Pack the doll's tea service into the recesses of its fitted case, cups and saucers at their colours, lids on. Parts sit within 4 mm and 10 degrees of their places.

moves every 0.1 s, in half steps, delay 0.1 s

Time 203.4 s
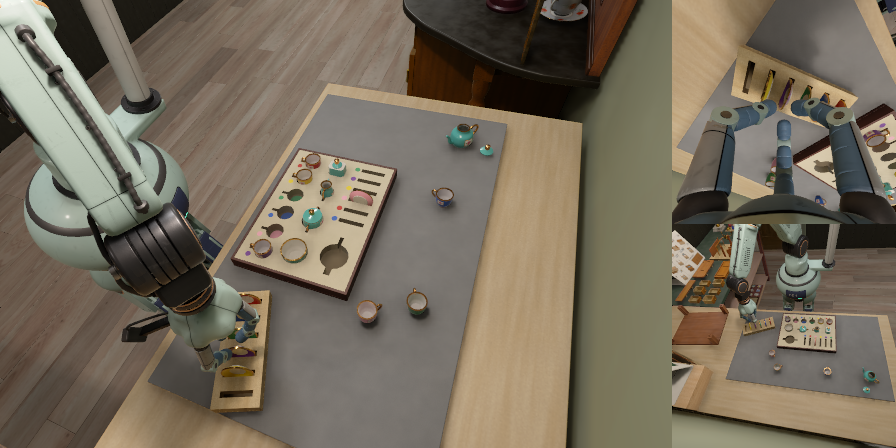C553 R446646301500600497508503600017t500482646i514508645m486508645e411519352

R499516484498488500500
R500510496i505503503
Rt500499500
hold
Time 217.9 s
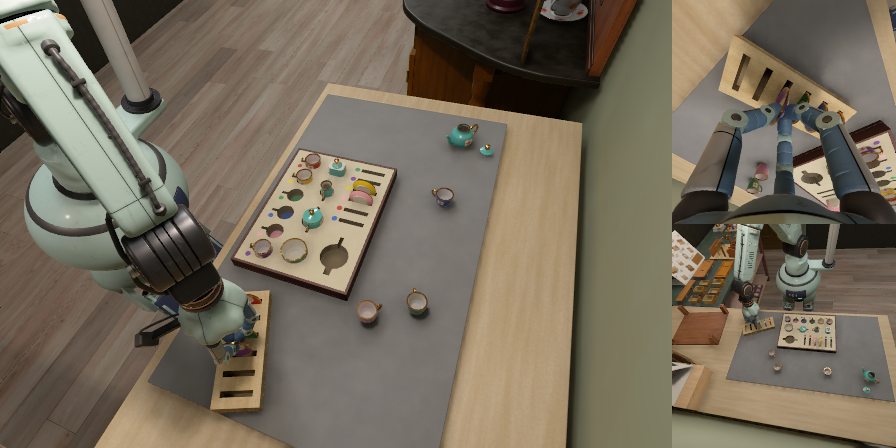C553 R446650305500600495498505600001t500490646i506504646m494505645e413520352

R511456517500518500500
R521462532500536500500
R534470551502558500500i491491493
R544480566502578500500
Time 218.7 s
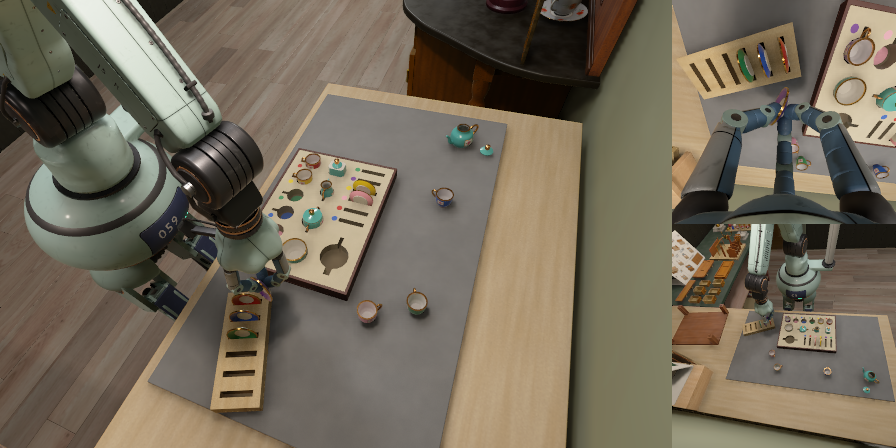C553 R460638327497600497575504566001t500489646i506504646m494504645e412515365

R553500581500596498500i492490494
R553500581500596498500
R555500583500598498500
R553502581500598498500
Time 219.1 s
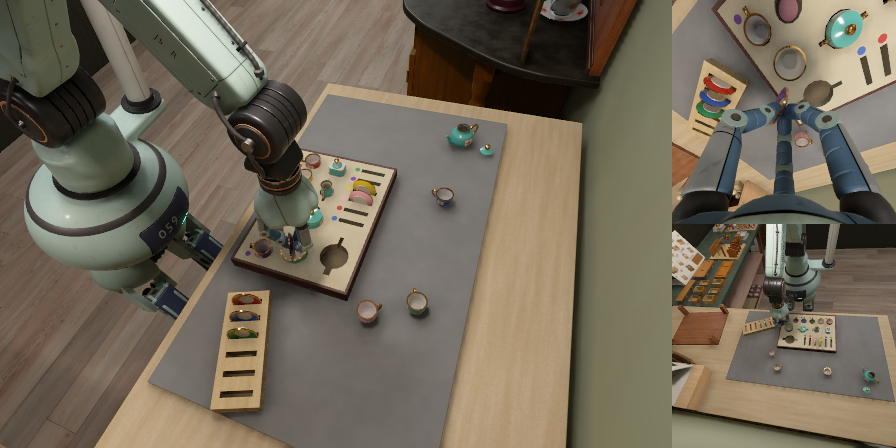C553 R471638343497600499599503510001t500489646i506504646m494504645e416515371

R553502581500596498500
R555500583500598498500t500512494m507492495
R553500583500596498500
R553500581500596498500
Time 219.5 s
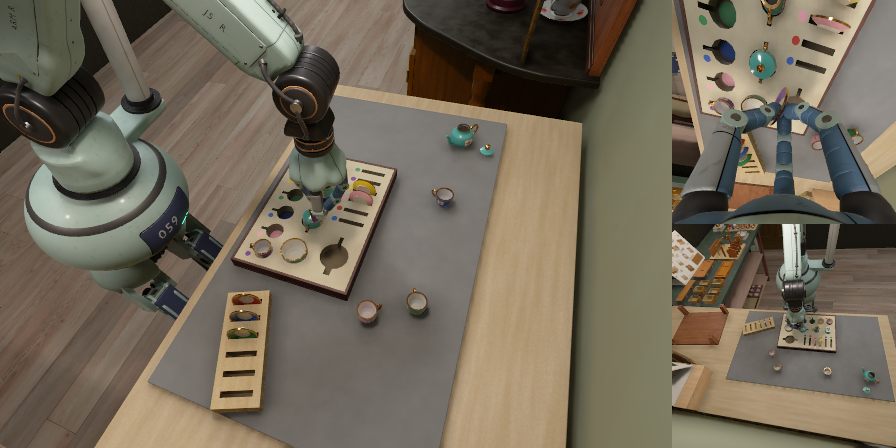C553 R484638364498600501575502434001t500489646i506504646m494504645e422517376

R553500581500596500500
R553500581498596500500
R553502581498596498500
R548504575498588498500
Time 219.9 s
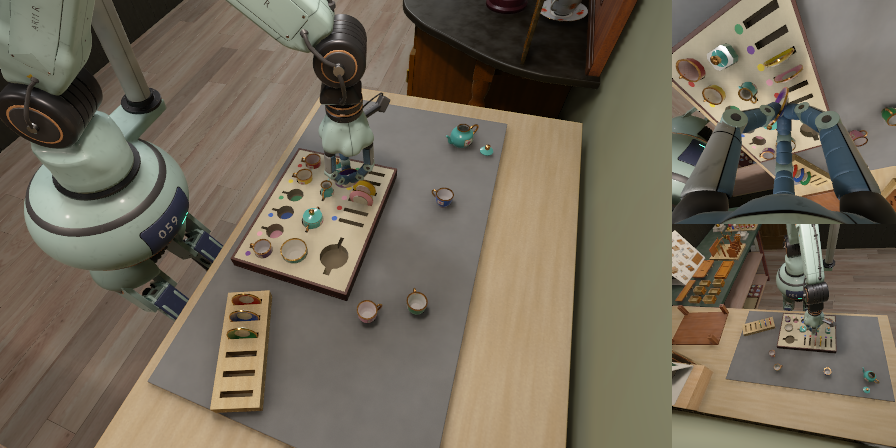C553 R496638381500600500513501401001t500489646i506504646m494504645e428520383

R539514560500572500500t500513493i493490494m506491495
R528526543500552500500
R516536526500530500500
R505538510500514498500
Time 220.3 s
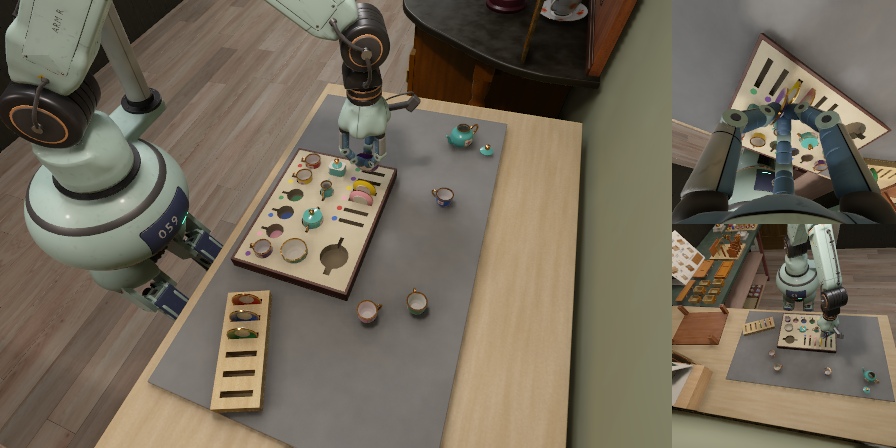C553 R503642393500600500466500406001t500489646i506503646m493504645e434526389

R500532502
R498524500
R500512500
hold
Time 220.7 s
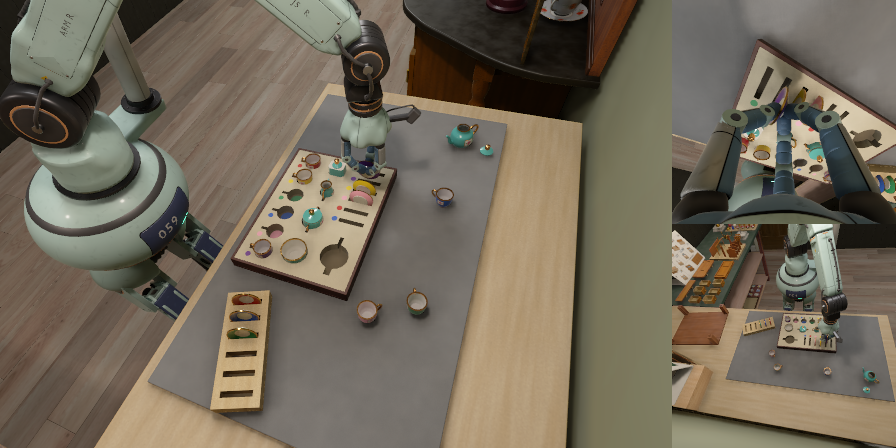C553 R503649394500600500463500407001t500489646i506503646m493504645e438529389

hold
Ri494490495m505491495
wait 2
R502502498
R502506496500502500500
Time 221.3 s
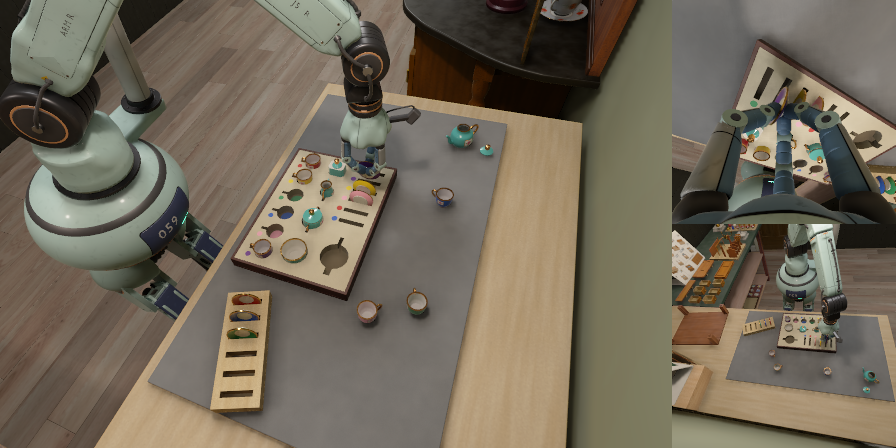C553 R503649394501600500463500407001t500489646i507503646m493504645e438529389

R502508496
R502510498
R500510500
R500510502
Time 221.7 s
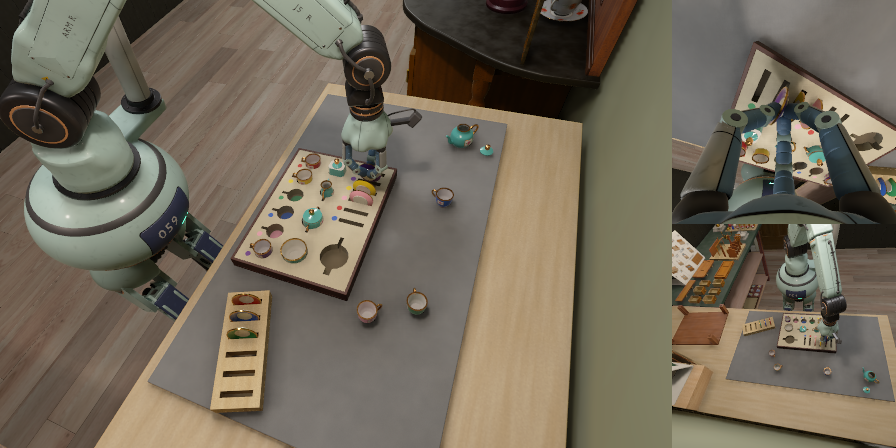C553 R504650393501600500462500407001t500489646i507503646m493504645e439530389

R500510502
R502510502
R500510502
R500510500
